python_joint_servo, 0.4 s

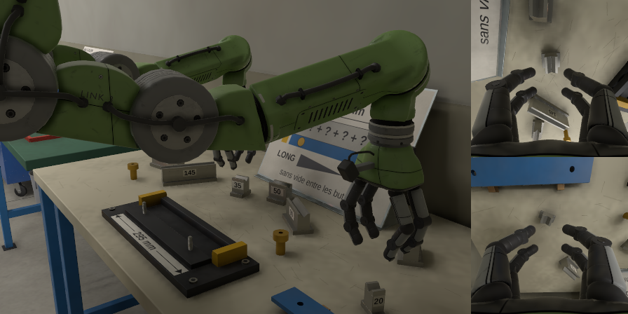R joints 15 -18 81 41 132 131 27, 485 -309 115, 0 0 -100, 0 100 0, 42, tips 18 -29 146, 18 28 147, -18 28 147, -18 -28 147. L joints 2 10 51 39 44 -126 61, 583 219 88, 0 0 -100, -94 -33 0, 44, tips 18 30 146, 18 -30 146, -18 -30 147, -18 30 146. Torso joints 796. Base. Camera -49 -719 441, 53 79 -29, 83 -56 -1
right.servo_j([0.270, -0.320, 1.418, 0.722, 2.305, 2.293, 0.464])
right.gripper.move(0.042)
right.move_thumb(0.018, -0.029, 0.146)
right.move_index(0.018, 0.028, 0.147)
right.move_middle(-0.018, 0.028, 0.147)
right.move_ring(-0.018, -0.028, 0.147)
left.servo_j([0.044, 0.182, 0.892, 0.687, 0.775, -2.196, 1.064])
left.gripper.move(0.044)
left.move_thumb(0.018, 0.030, 0.146)
left.move_index(0.018, -0.030, 0.146)
left.move_middle(-0.018, -0.030, 0.147)
left.move_ring(-0.018, 0.030, 0.146)
torso.move(0.796)
base.move(0.000, 0.000, 0.000)

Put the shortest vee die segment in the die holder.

right.move_index(0.018, 0.029, 0.147)
right.move_middle(-0.018, 0.029, 0.147)
right.move_ring(-0.018, -0.029, 0.147)
left.servo_j([0.041, 0.163, 0.832, 0.698, 0.707, -2.082, 1.083])
left.gripper.move(0.030)
left.move_thumb(0.018, 0.025, 0.146)
left.move_index(0.018, -0.026, 0.146)
left.move_middle(-0.018, -0.025, 0.147)
left.move_ring(-0.018, 0.026, 0.146)
